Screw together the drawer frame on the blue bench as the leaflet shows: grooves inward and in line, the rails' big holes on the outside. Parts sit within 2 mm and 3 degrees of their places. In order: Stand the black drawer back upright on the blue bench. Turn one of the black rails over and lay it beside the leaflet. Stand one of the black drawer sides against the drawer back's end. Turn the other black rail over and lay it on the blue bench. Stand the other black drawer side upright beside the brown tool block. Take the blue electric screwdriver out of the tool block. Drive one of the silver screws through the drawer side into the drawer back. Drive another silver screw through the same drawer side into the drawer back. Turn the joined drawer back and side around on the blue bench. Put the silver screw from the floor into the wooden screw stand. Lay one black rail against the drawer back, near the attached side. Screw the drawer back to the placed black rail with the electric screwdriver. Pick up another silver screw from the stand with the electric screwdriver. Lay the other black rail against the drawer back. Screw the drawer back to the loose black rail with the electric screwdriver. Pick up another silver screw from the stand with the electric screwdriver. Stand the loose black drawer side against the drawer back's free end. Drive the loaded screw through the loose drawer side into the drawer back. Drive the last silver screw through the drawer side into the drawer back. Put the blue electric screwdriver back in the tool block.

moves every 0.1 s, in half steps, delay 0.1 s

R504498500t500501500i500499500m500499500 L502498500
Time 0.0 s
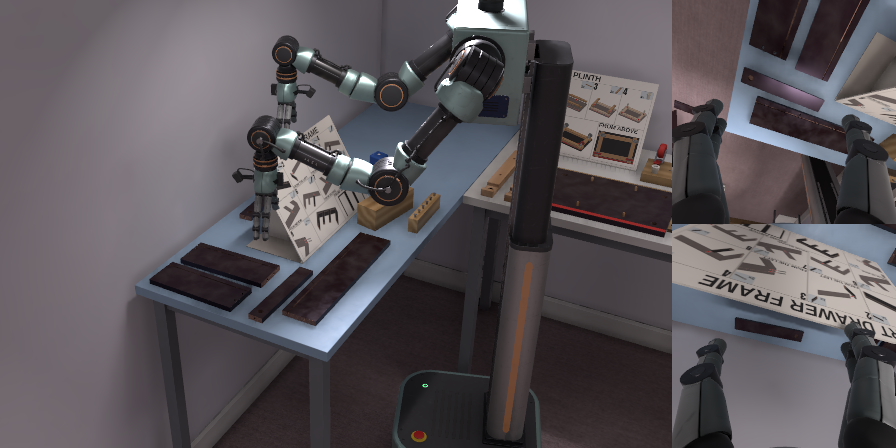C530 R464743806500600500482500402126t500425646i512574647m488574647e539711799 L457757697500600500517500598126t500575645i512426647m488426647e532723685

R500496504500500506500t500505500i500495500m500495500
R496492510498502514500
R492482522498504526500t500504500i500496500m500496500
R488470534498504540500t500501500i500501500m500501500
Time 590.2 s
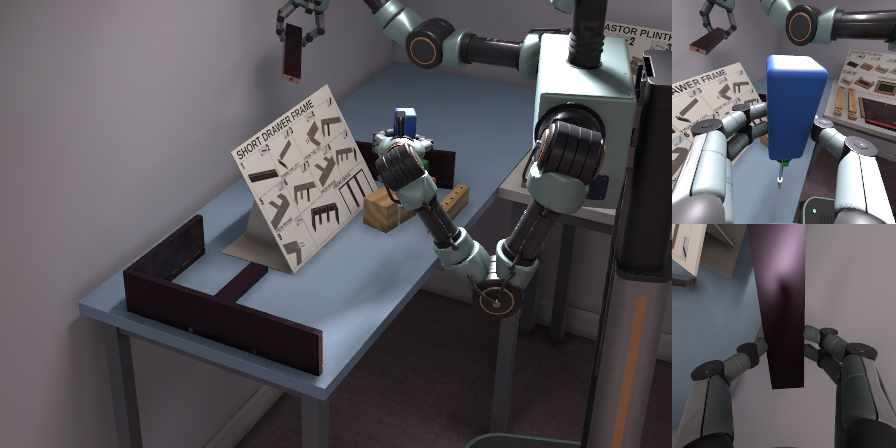C530 R474725860463592509407463495035t500475644i512527646m488527646e555714821 L533734737507523597600500492035t500529646i512477644m488477644e578782673

B497549502
B496556502
B495562502
B494567502
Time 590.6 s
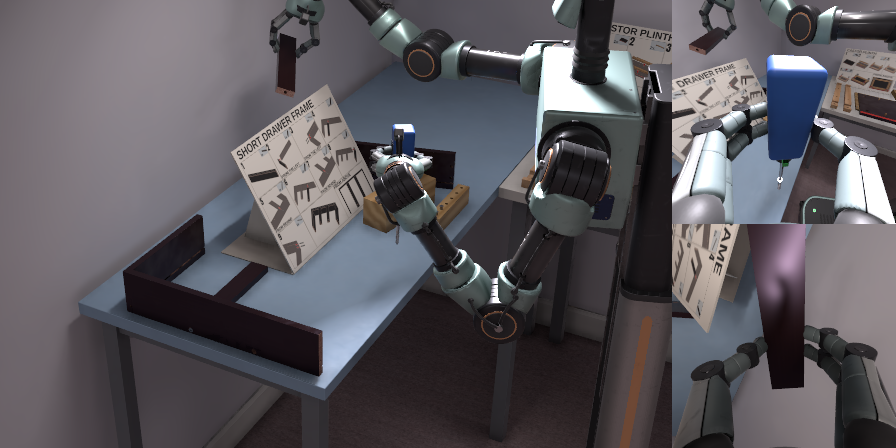C530 R470724838462592509407463495035t500475644i512527646m488527646e552714802 L530734716507523597600500493035t500529646i512477644m488477644e576782652

B495569503
B495570503
B495569503
B495569502
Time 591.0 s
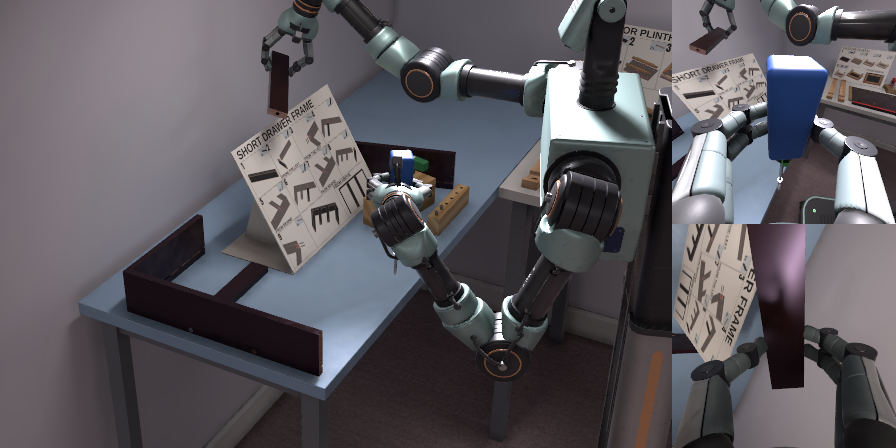C530 R467724808462592509407463494035t500475644i512527646m488527646e549714773 L528734686506522597600500494035t500529646i512477644m488477644e574782624

B495565502
B495560502
B496554502
B497547502
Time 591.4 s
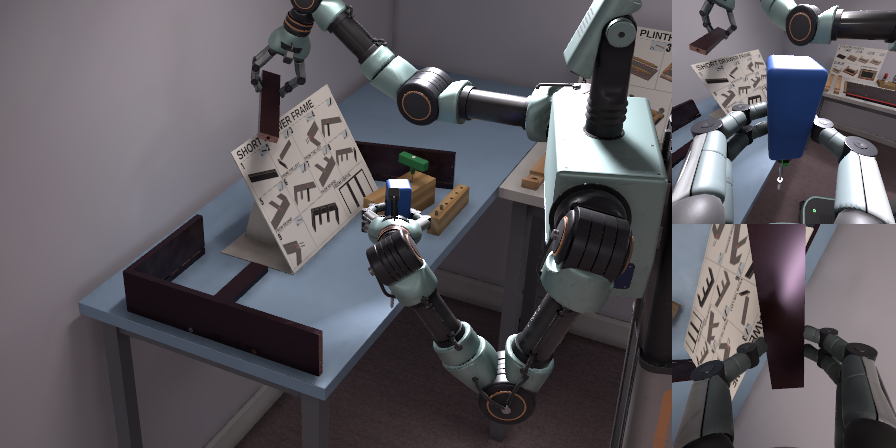C530 R464724783462592509407463493035t500475644i512527646m488527646e546714745 L525734661506522597600500494035t500529646i512477644m488477644e572782597

B497536502
B498527501
B499516500
hold
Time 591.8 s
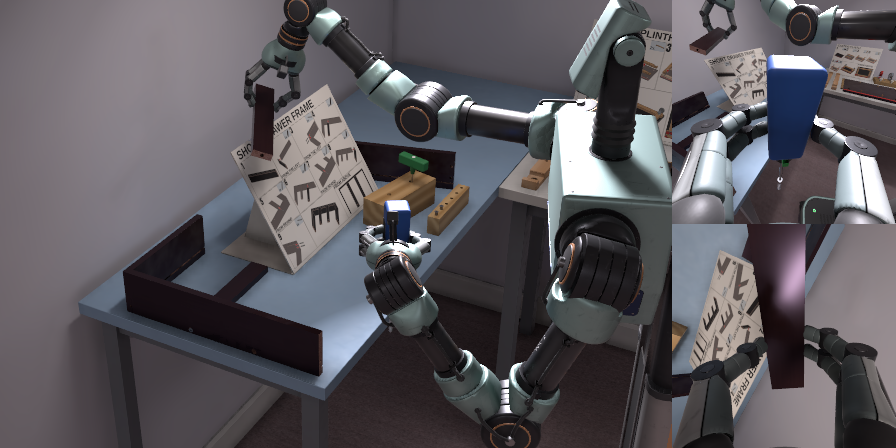C530 R462724762462592509407463493035t500475644i512527646m488527646e544714728 L524734641505522597600500495035t500529646i512477644m488477644e571782580

hold
R504500504500498500500 B500500500
R502502490502490498500 L494496502500498498500
R498504470508478494500 L484496496498494496500
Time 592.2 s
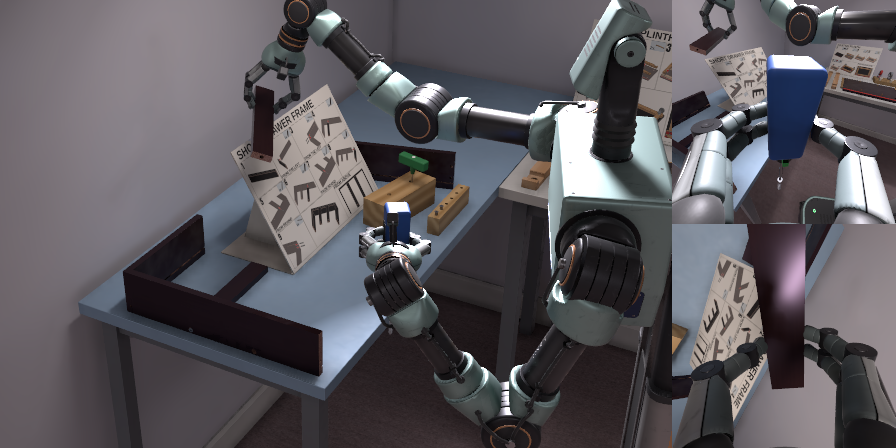C530 R462725762462592509407463493035t500475644i512527646m488527646e544714727 L524734641505523597600500495035t500529646i512477644m488477644e571782579

R492512448514460490500 L468494494498488492500
R490520436518442486500 L454492498496484488500
R490526430520434484500 L438490502496478482500
R492528424522428482500 L426486504496474480500
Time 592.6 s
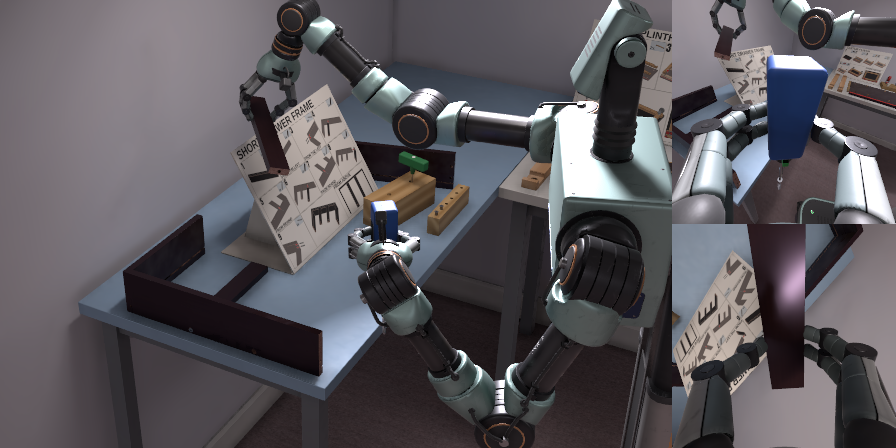C530 R460728753466594508411471465035t500475644i512527646m488527646e542715722 L517733640499524597600494502035t500529646i512477644m488477644e567781579

R494526422520426482500 L418484500496472480500
R496522422518426482500 L416480498496470478500
R498526420518424482500 L412478496498466478500
R500528424516426484500 L416476494498466480500
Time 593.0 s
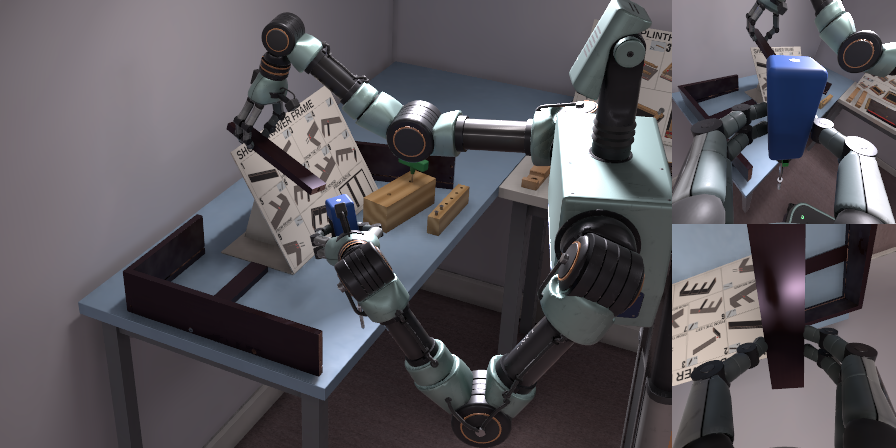C530 R458734738475597506439489421035t500475644i512527646m488527646e538718713 L500731641485528595595479522035t500529646i512477644m488477644e558776580

R502542428514428484500 L416472492500466480500
R502556434512434486500 L418470490502466480500
R502576438510438486500 L418474488502466480500
R504586442508444488500 L420480488502466482500
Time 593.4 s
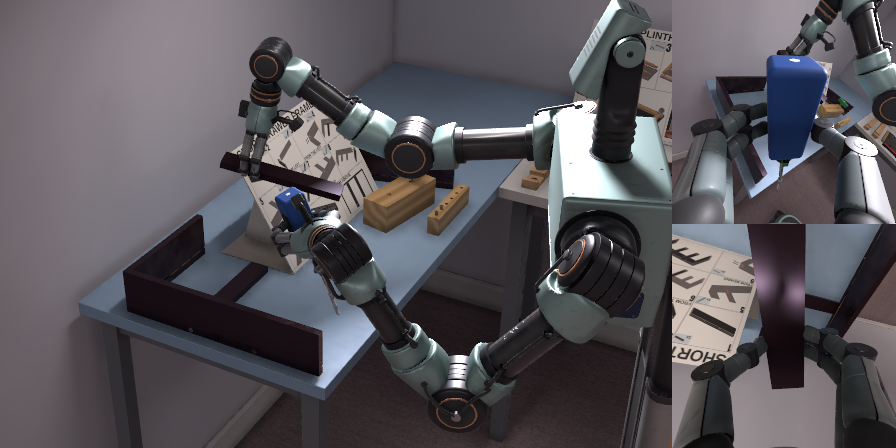C530 R458743723483598506485504401035t500475644i512527646m488527646e537723705 L481726640467532589583465543035t500529646i512477644m488477644e548770582

R510592444506446490500 L422494486504466484500
R514594442504444490500 L424506484504466484500
R516590444504446490500t500537482i500466485m500466485 L428522482502468486500
R520588442502448490500 L432534480502470488500
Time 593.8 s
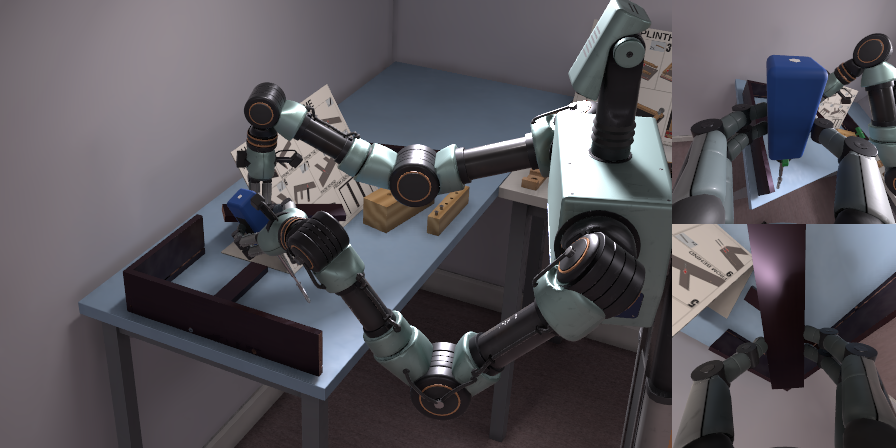C530 R459760712488599505521508403035t500475644i512527646m488527646e539735697 L465725637453535581568456558035t500529646i512477644m488477644e543765583

R526592438502446490500 L432548478502470488500
R528586440502446492500 L436554476502472490500
R532584438500446492500 L440558476500472492500
R534584438498446490500 L442562474498472492500
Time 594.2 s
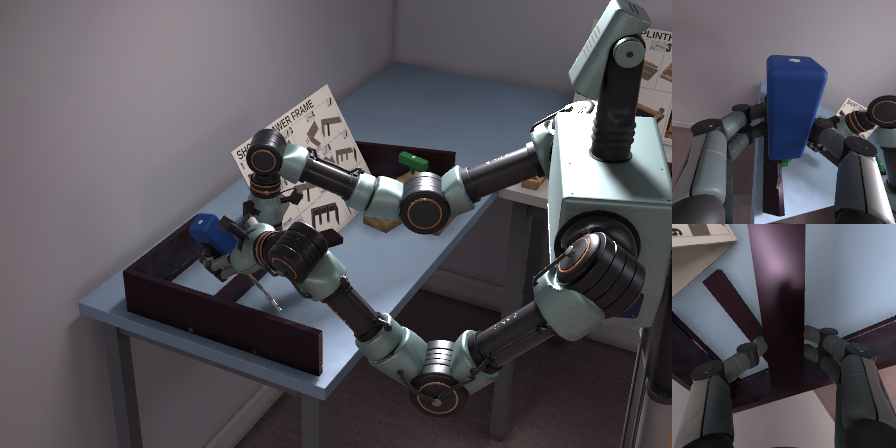C530 R463782699494600504561507421035t500474644i512526646m488527646e543746690 L448734632440539569548448571035t500529646i512477644m488477644e542765583

R534580444498452492500 L448562472498472492500
R530576452498458494500 L450564470496472494500
R522566464498472496500 L454566470494474496500
R514550480498486498500 L460562472494478496500
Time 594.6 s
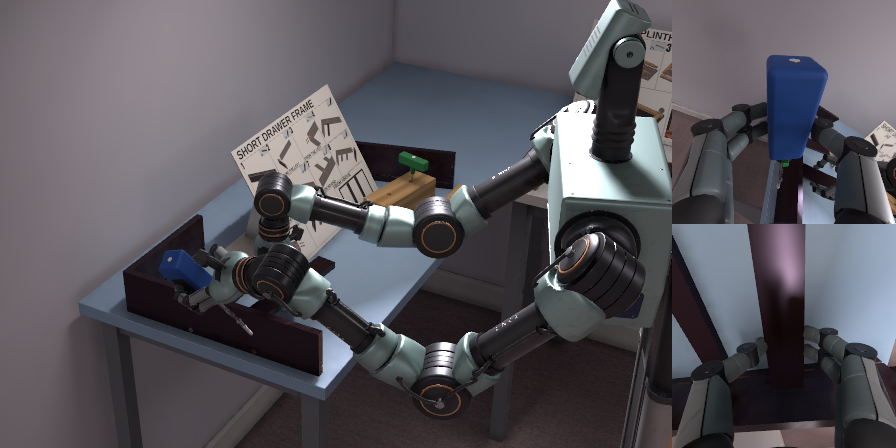C530 R469799687499600501585501447035t500474644i512526646m488527646e549754683 L436748626430544555530447580035t500529646i512477644m488477644e543766583

R508536492500494500500 L468554474496480496500
R504524498 L476542478496484498500
L486528484496488500500
R504500500 L494516490496492500500
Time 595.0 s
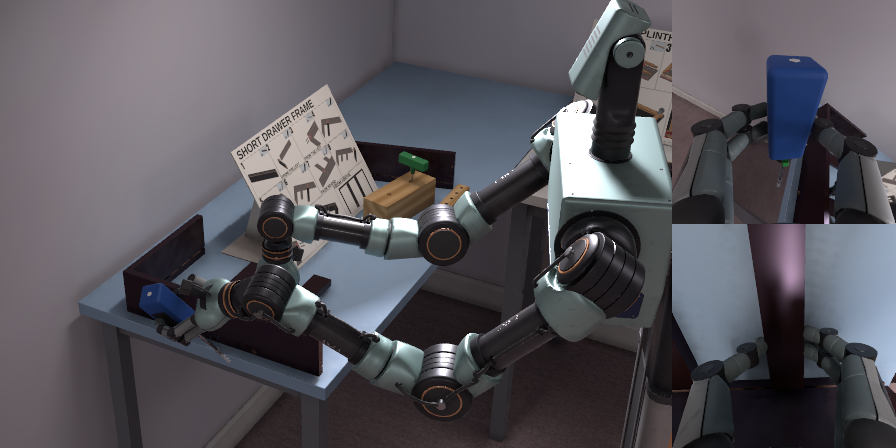C530 R471808684499600500588501453035t500474644i512526646m488527646e551756681 L428761621424548544517450585035t500529646i512477644m488477644e544766583

L500508496
hold
hold
hold
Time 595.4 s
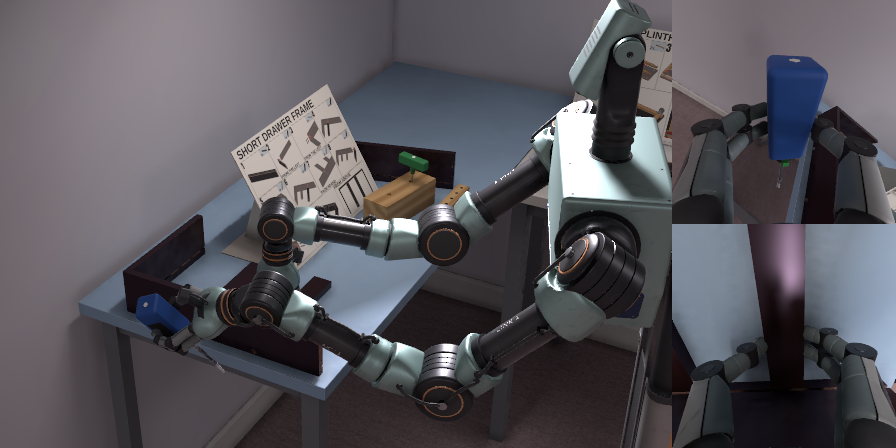C530 R471809684499600500588501453035t500474644i512526646m488527646e551756682 L426764619422549540514451586035t500529646i512477644m488477644e544767584

hold
hold
hold
R502496502 L504492500
hold
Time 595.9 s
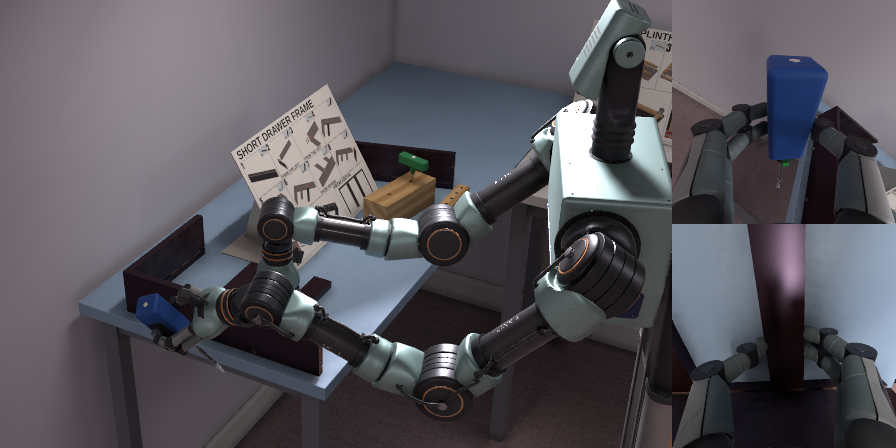C530 R471809684499600500588501453035t500474644i512526646m488527646e551756681 L426764619422549540514451586035t500529646i512477644m488477644e544767584

R504496502
hold
hold
R502498498500500498500
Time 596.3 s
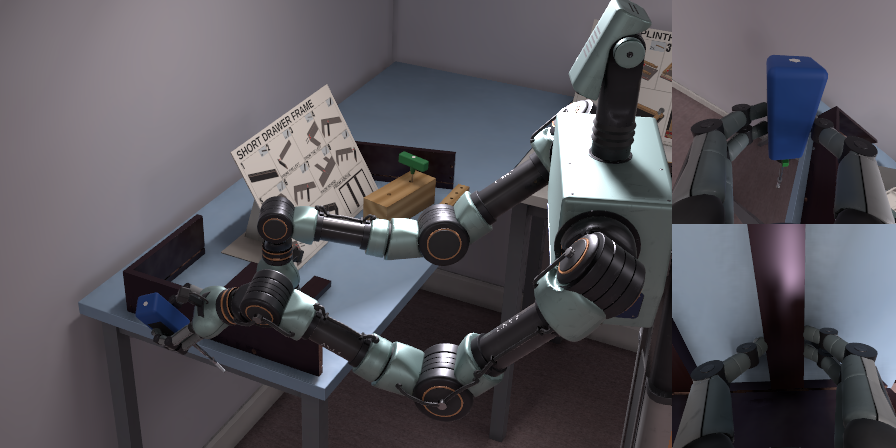C530 R471809685499600500588501453035t500474644i512526646m488527646e551756682 L426763619422549540514451586035t500529646i512477644m488477644e544766584

R498500496
R494504494502500496500
R494506492502500496500
R494504492502500496500
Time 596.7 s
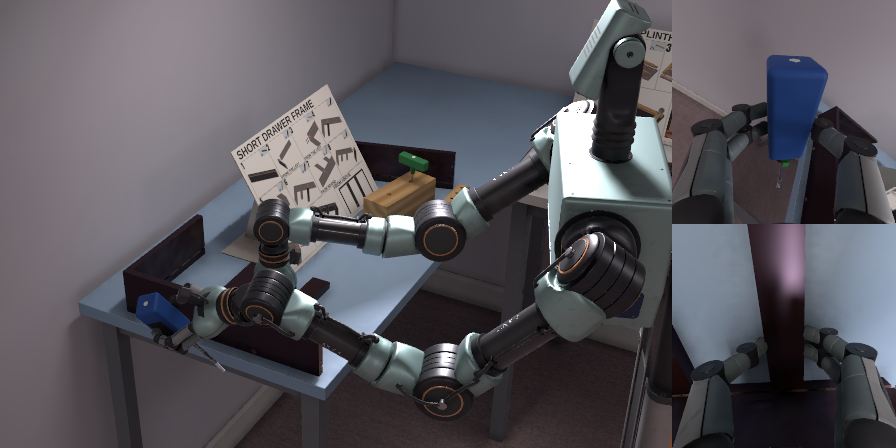C530 R469810684502600501588499453035t500474644i512526646m488527646e549754682 L426763619422549540514451586035t500529646i512477644m488477644e544766584

R496502494
R500500494
R502500496
R502498498500500500500
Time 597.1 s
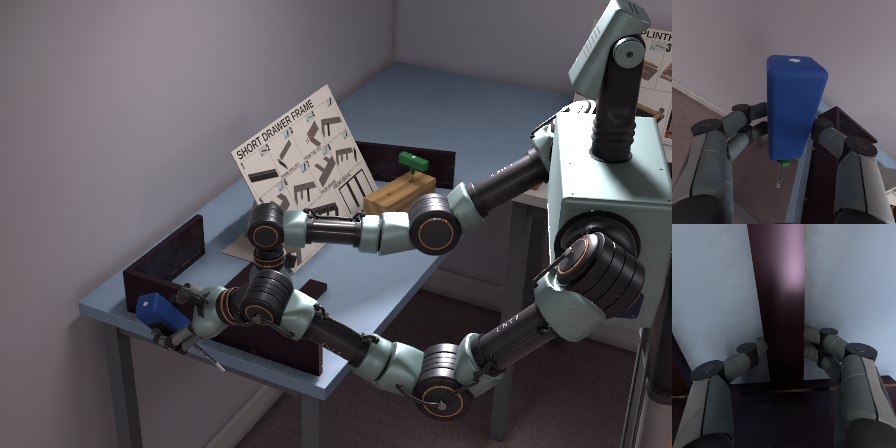C530 R468811682503600501588498453035t500474644i512526646m488527646e547751682 L426763619422549540514451586035t500529646i512477644m488477644e544766584

R504498500
hold
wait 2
Rt500520493i500482494m500482494
Rt500501500i500499500m500499500
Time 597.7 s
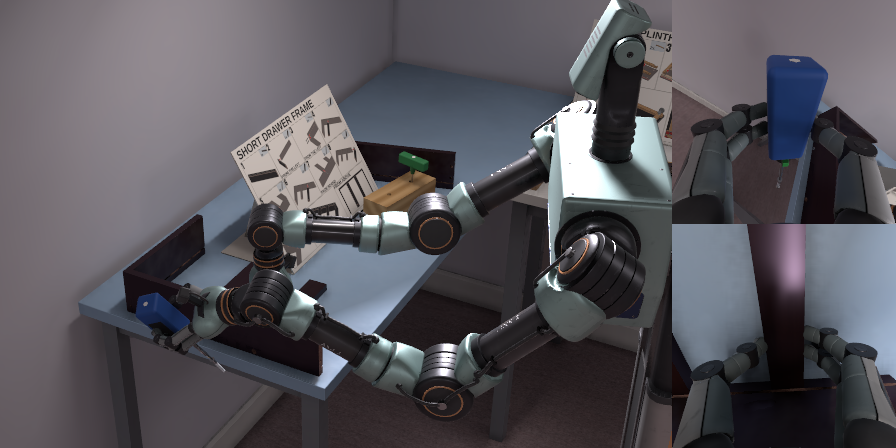C530 R468811682503600501588498453035t500474644i512526646m488527646e546750682 L426763619422549540514451586035t500529646i512477644m488477644e544766584

Rt500499500i500501500m500501500
Rt500498500i500502500m500502500
Rt500497500i500503500m500503500
Rt500495500i500505500m500505500
Rt500493501m500505500
Rt500493501i500503500
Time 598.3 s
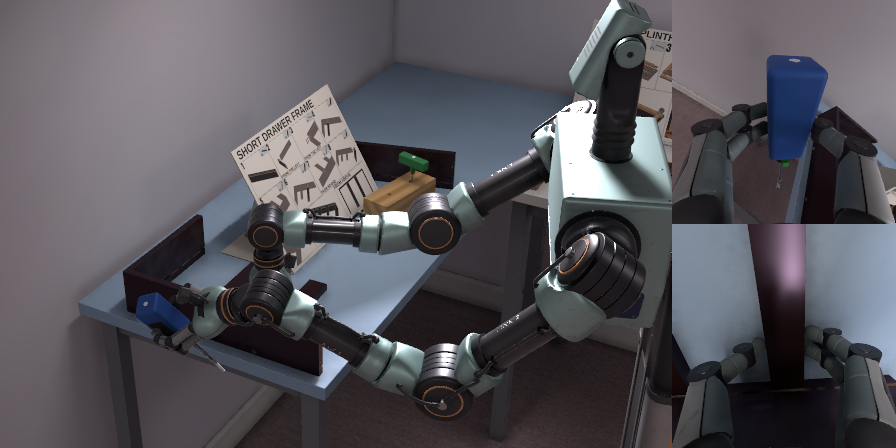C530 R468811682503600501588498453045t500470645i512532647m488532646e546750682 L426763619422549540514451586035t500529646i512477644m488477644e544766584

Rt500493501m500501500
hold
hold
L502496502
hold
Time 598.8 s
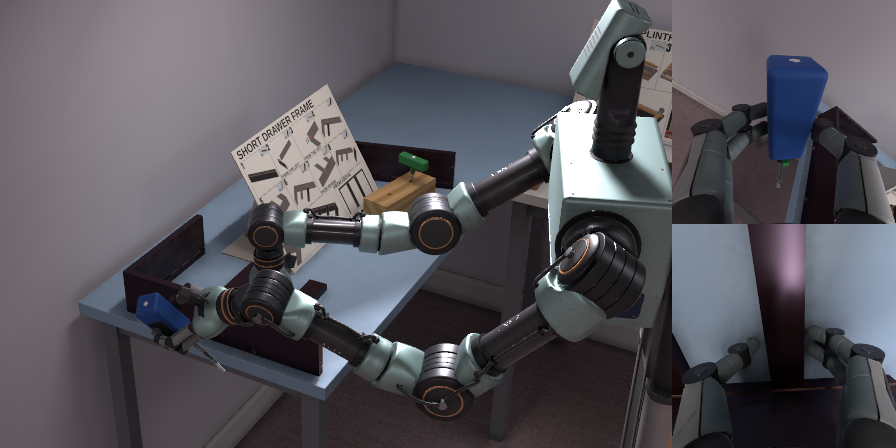C530 R468811682503600501588498453052t500464645i512533647m488534646e546750681 L426763619422549540514451586035t500529646i512477644m488477644e544766584

hold
R504492500
R504478500t500499501
R502468500t500501500
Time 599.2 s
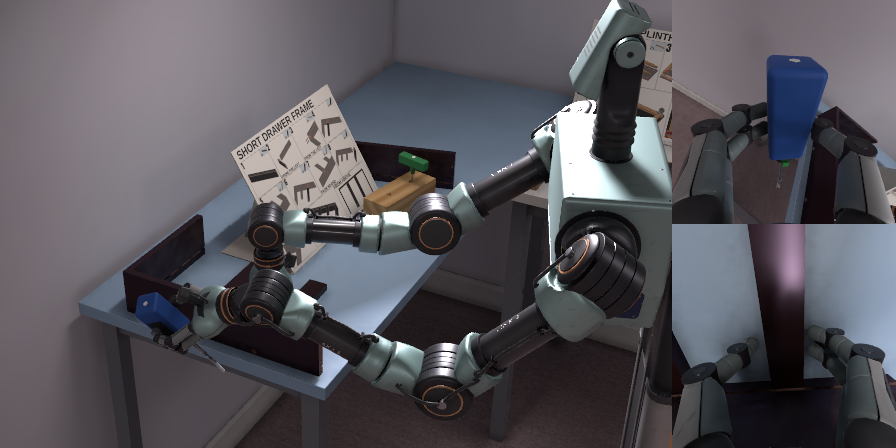C530 R468810682503600501588498453054t500463646i512533647m488534646e546750681 L426763619422549540514451586035t500529646i512477644m488477644e544766584

R504468500t500503500
R512478496
R528488486
R532500484
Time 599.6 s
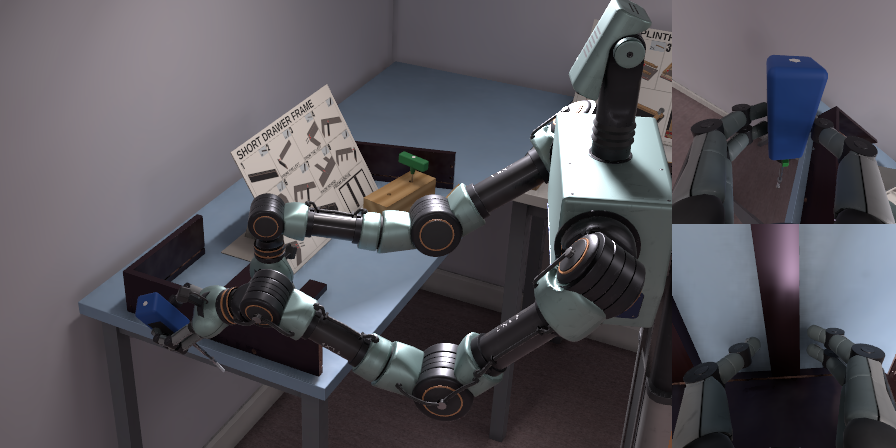C530 R469805682503600501588498453051t500465646i512533647m488534646e547751681 L426763620422549540514451586035t500529646i512477644m488477644e544766584

R520510492
R508518498500500498500
R506524500498500496500
R510528500498500494500 L502496500
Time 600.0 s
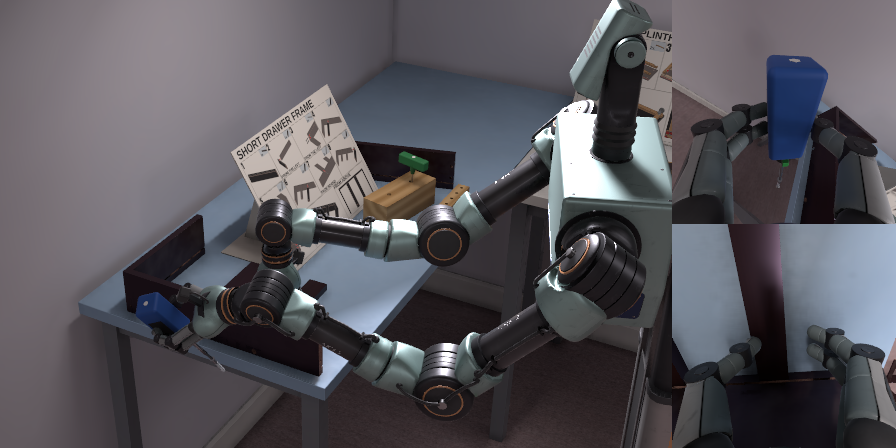C530 R472807680503600501588498453051t500466645i512533647m488534646e550755679 L426763619422549540514451586035t500529646i512477644m488477644e544766584

R516538498496500490500
R520548498496500486500
R522556498496498484500
R522558498494498482500t500499502
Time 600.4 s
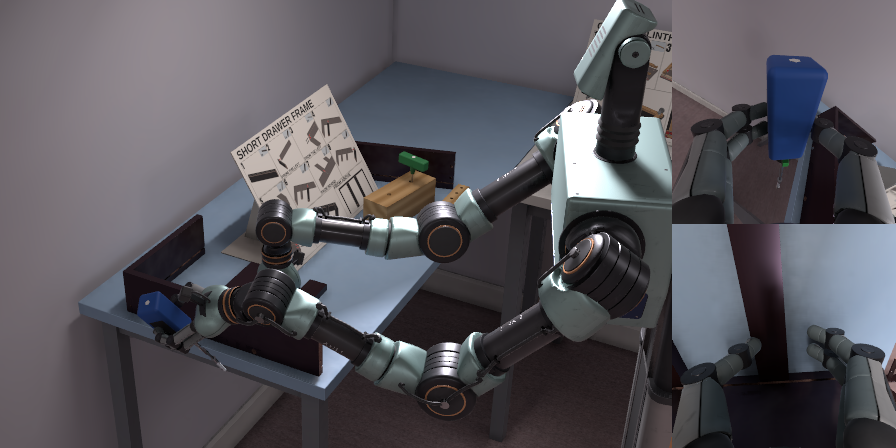C530 R472808680503600501588498452050t500466644i512533647m488534646e549754679 L427762619422548540514451586035t500529646i512477644m488477644e544766584

R524558498t500499503
Rt500498504
hold
Rt500497505
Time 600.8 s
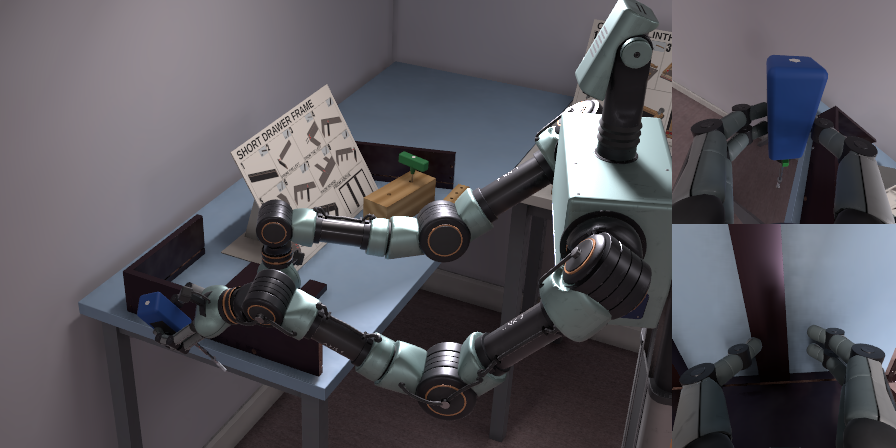C530 R472808680502600501588498452049t500467643i512533647m488534646e549754680 L427763619422548540514451586035t500529646i512477644m488477644e544766584

L496502502502500498500
L496506502506498494500
Rt500496504 L496516502512498490500
Rt500496504 L496524502520496484500
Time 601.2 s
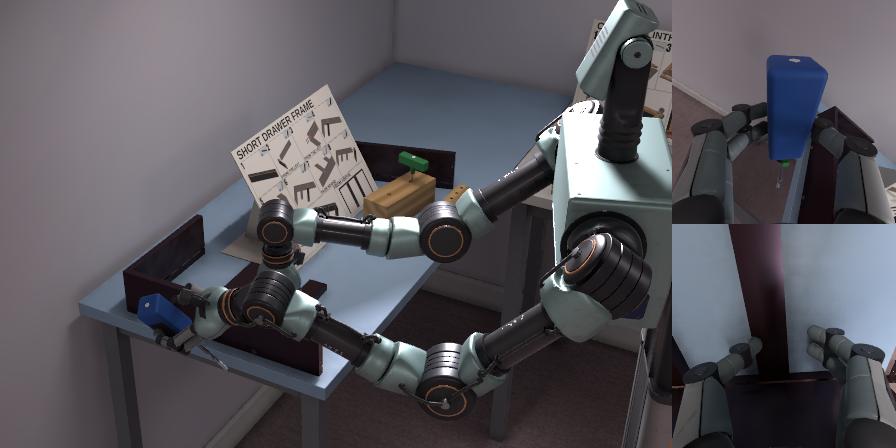C530 R472807680502600501588499452050t500467645i512533647m488534646e549754680 L427763619423549541512448585035t500529646i512477644m488477644e544766583

L494536500526494478500
L494546500532494472500
Rt500496504 L494556498534494470500
L494564496536492470500
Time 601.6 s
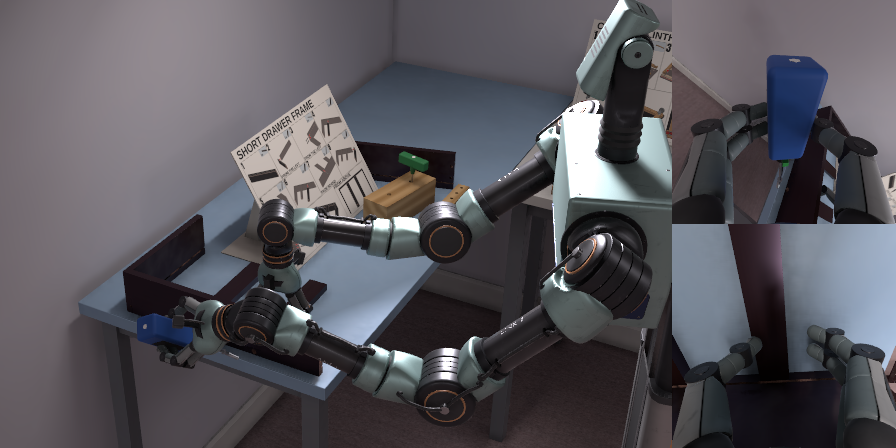C530 R472807680502600501588499452050t500466645i512533647m488534646e549754679 L427771618430552548499431573035t500529646i512477644m488477644e542766580

Rt500495503 L494574492536490470500
Rt500495503 L496580490532488472500
L498584484530488474500
Rt500495503 L500586482528486476500
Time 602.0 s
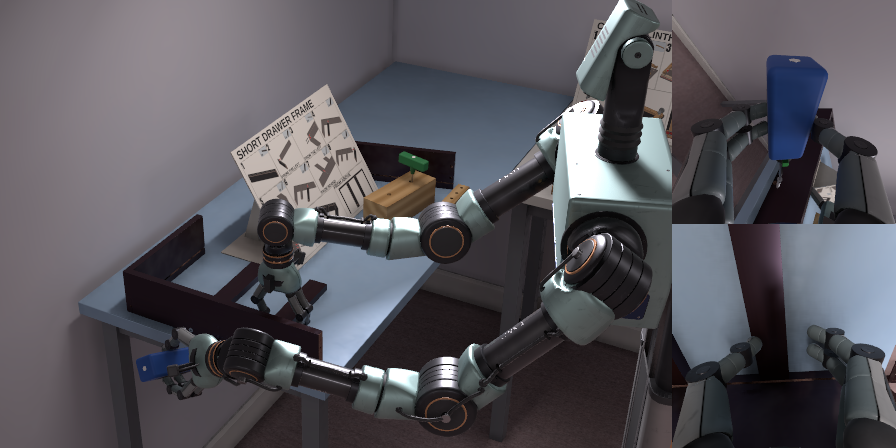C530 R472807680502600501588499452050t500466646i512533647m488534646e549754679 L427786616436552557479418553035t500529646i512477644m488477644e542766574

L500586478524484476500
Rt500494502 L502582478522484478500
L506572482520484480500
L510560490516486484500
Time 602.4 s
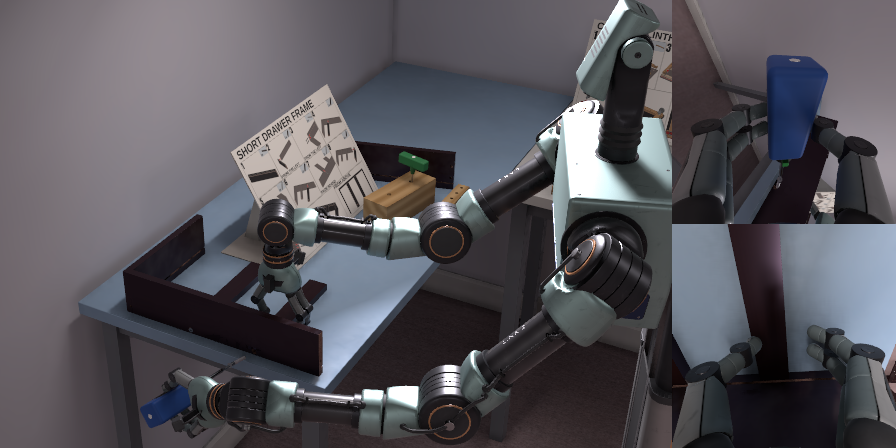C530 R472807680502600501588499452050t500466646i512533647m488534646e549754679 L429804611438552559461414534035t500529646i512477644m488477644e543767570

L510542504512490488500
L512530514506492490500
L512516524
L510508526500498498500
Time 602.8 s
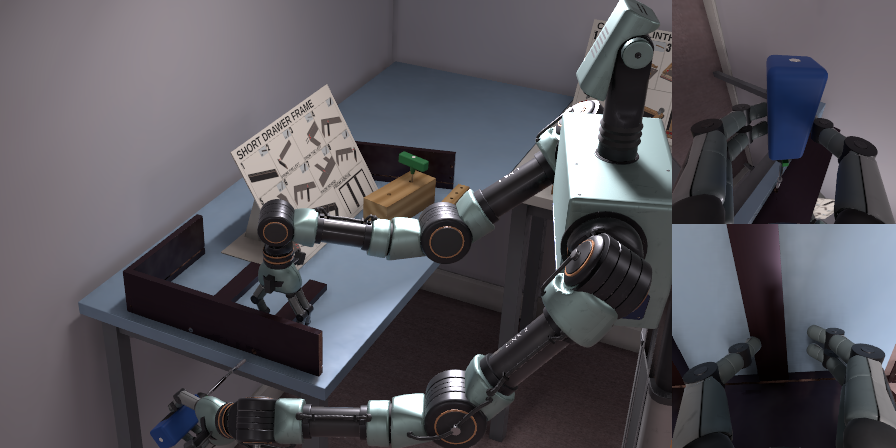C530 R472807680502600501588499452051t500465645i512533647m488534646e549754679 L432811612438552559452416524035t500529646i512477644m488477644e545769570

L506504524
L502502518
L500502512
Rt500495503
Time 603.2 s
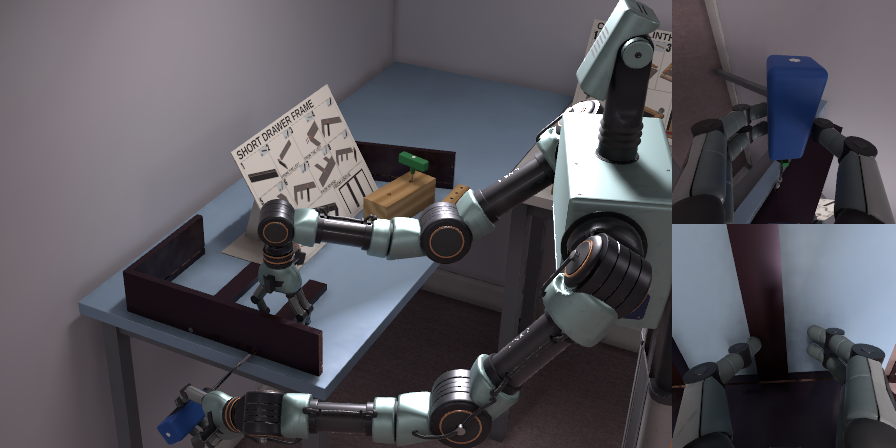C530 R472807680502600501588499452051t500465645i512533647m488534646e549754679 L434812615438552558452416524035t500529646i512477644m488477644e548771572

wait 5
Rt500496503
hold
hold
hold
hold
Rt500496503 L494506504
L490508506
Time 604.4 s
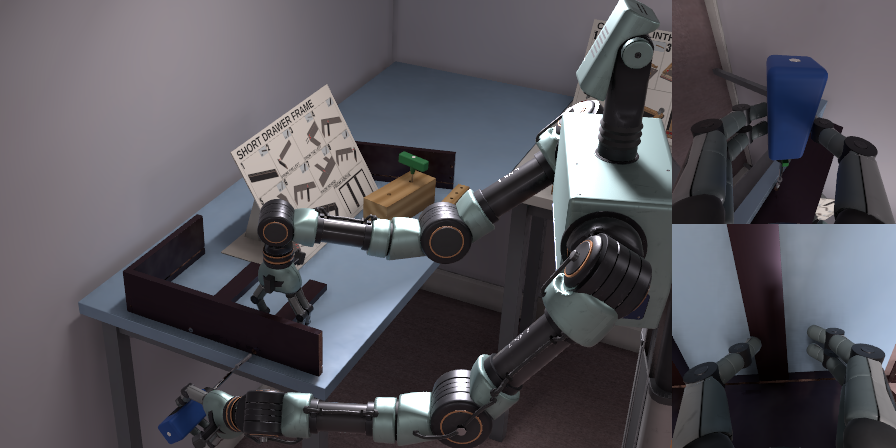C530 R472807680502600501588499452051t500465645i512533647m488534646e549754679 L434812616438552558452416524035t500529646i512477644m488477644e548771573

L490508506
Rt500497503 L492506506
hold
hold
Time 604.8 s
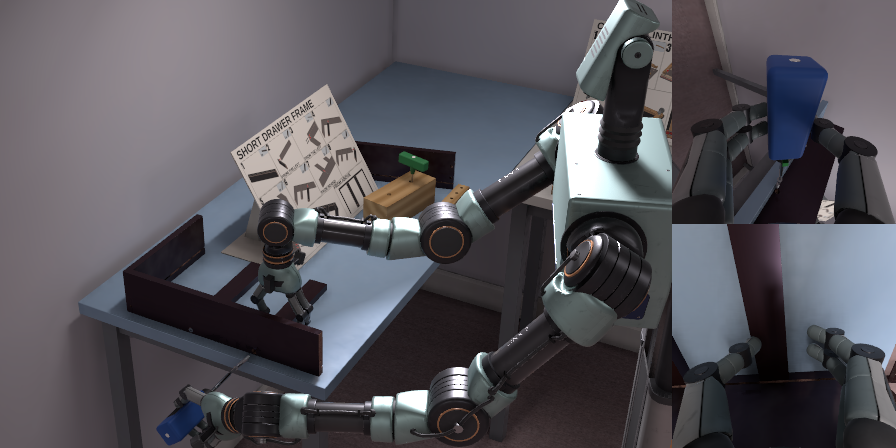C530 R472807680502600501588499452050t500466645i512533647m488534646e549754679 L433813616438552558452416524035t500529646i512477644m488477644e547770573

hold
L498502504
L500498506
L502498508
L502498510
L502502510
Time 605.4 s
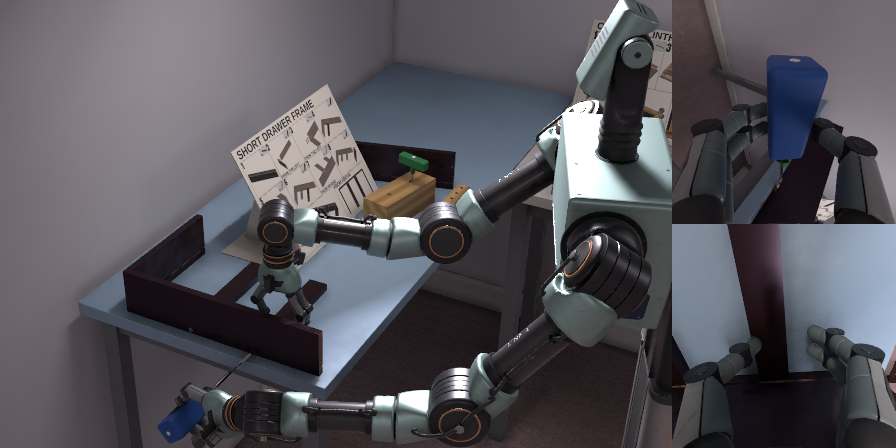C530 R472807680502600501588499452050t500466645i512533647m488534646e549754679 L434812617438552558452416524035t500529646i512477644m488477644e548771573

Rt500497503 L500502510
L500502508
L498502508
L498502508
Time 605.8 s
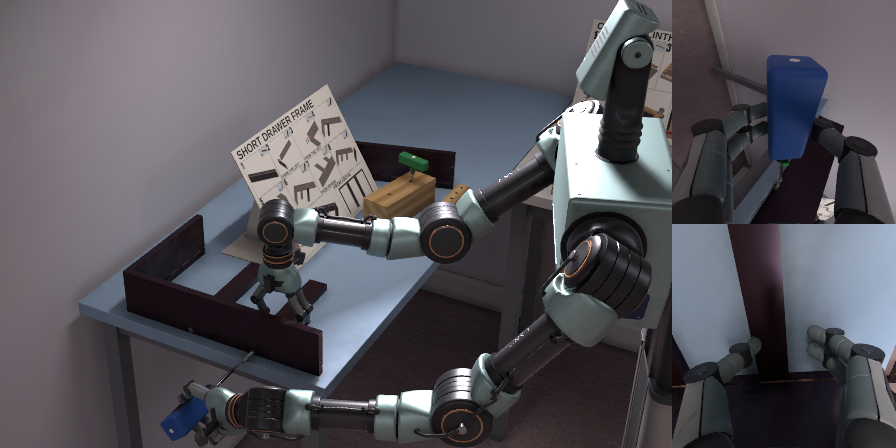C530 R472807680502600501588499452050t500466645i512533647m488534646e549754679 L435812618438552558452416524035t500529646i512477644m488477644e549771574

L498502508
L498504508
L498504506
L498504506
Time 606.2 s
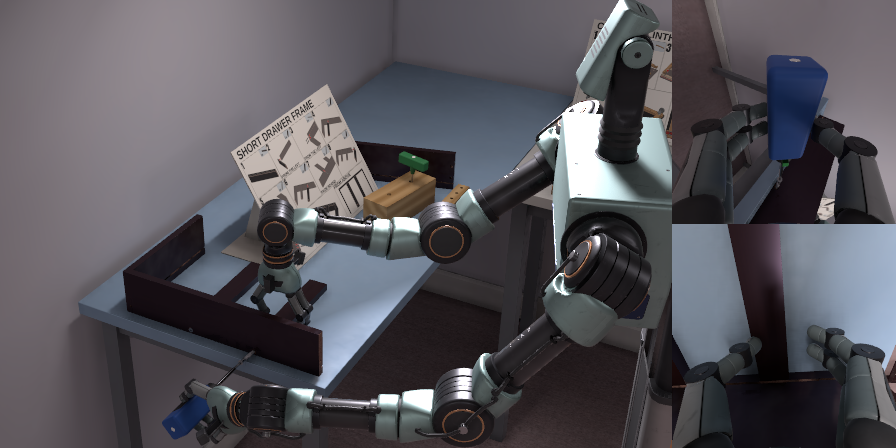C530 R472807680502600501588499452050t500466645i512533647m488534646e549754679 L436812619438552558452416524035t500529646i512477644m488477644e549772575

L498504506
L498506508
L498506508
L498506506
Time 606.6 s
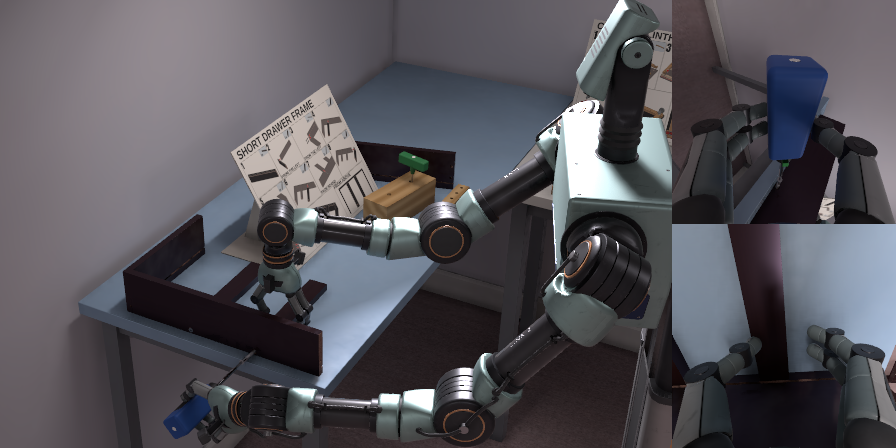C530 R472807680502600501588499452050t500466645i512533647m488534646e549754679 L436812620438552558452416524035t500529646i512477644m488477644e550772575

L498506506
L498504506
L498504506
L498502506
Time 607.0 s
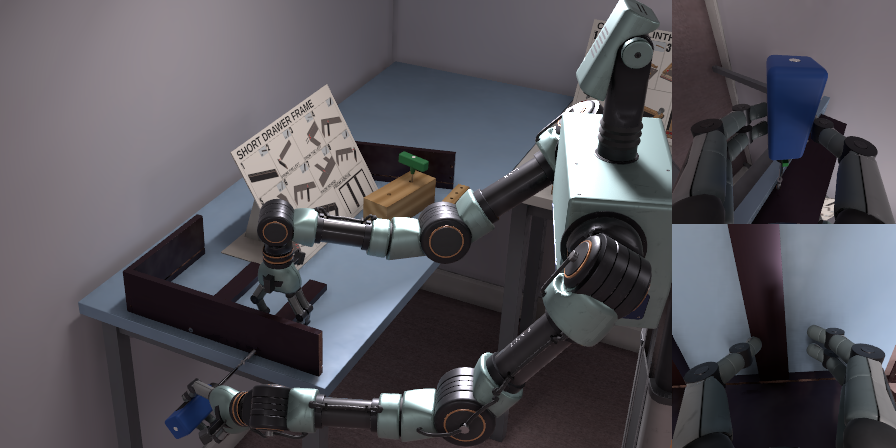C530 R472807680502600501588499452050t500466645i512533647m488534646e549754679 L436813620438552558452416524035t500529646i512477644m488477644e550772576

hold
hold
hold
L496504504
L500504510
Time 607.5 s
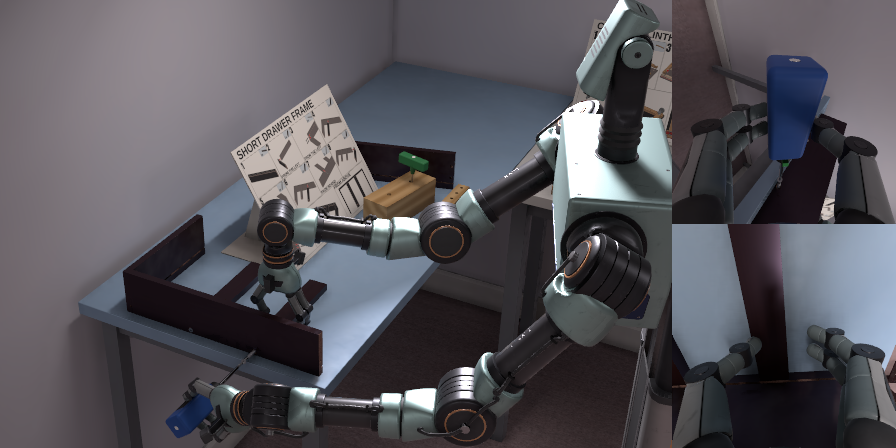C530 R472807680502600501588499452050t500466645i512533647m488534646e549754679 L437813621438552558452416524035t500529646i512477644m488477644e550772576

L502502514
L504502516
L502502516
L502504518
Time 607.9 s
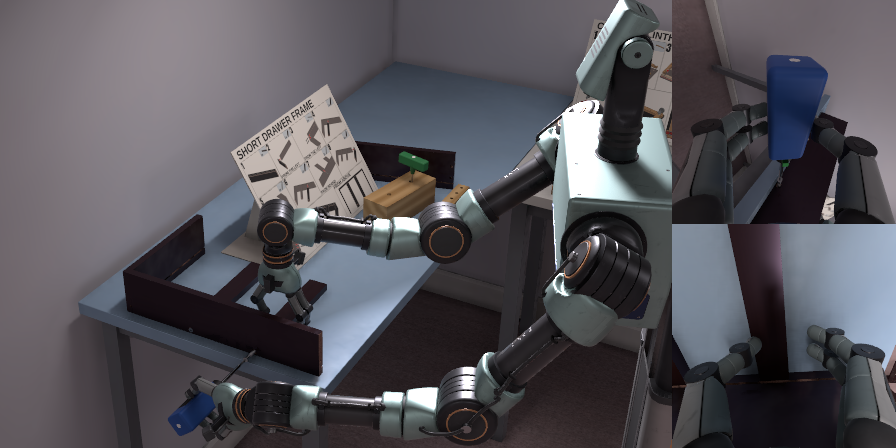C530 R472807680502600501588499452050t500466645i512533647m488534646e549754679 L438813623438552558452416524035t500529646i512477644m488477644e551773577

L504502520
hold
L504502520502502498500
hold
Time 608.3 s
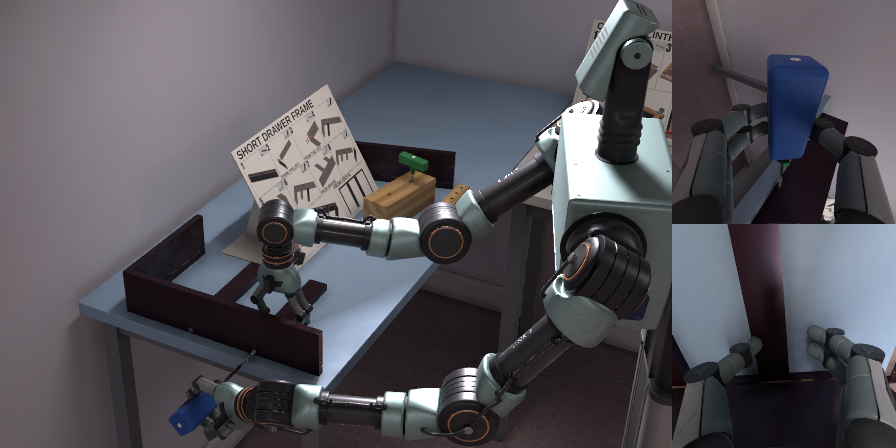C530 R472807680502600502588499452050t500466645i512533647m488534646e549754680 L438813623437553558452416524035t500530646i512477644m488478644e552773577

L504502520t500458481m500532485
L504502522
hold
hold
